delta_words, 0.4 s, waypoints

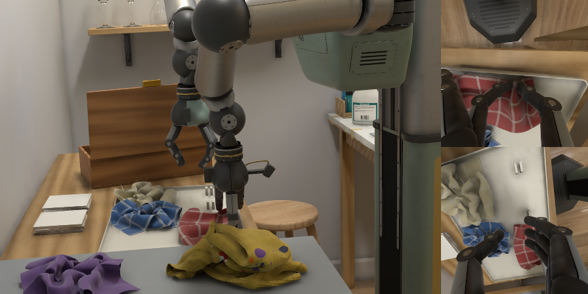R -84 385 1616, -1 100 0, 99 1 -13, 35, tips 0 -27 145, 23 25 147, 0 25 146, -23 25 146. L 3 488 1423, 1 100 2, 4 2 -100, 4, tips 0 11 144, 23 -102 130, 0 -10 146, -23 -102 130. Base. Camera 511, -1 22 98, 100 5 0

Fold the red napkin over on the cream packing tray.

R right 0 close 1t500500500i500500499m500500500r500500500 L right 0 open 22t500514501i500498499m500491500r500498499 B500500500
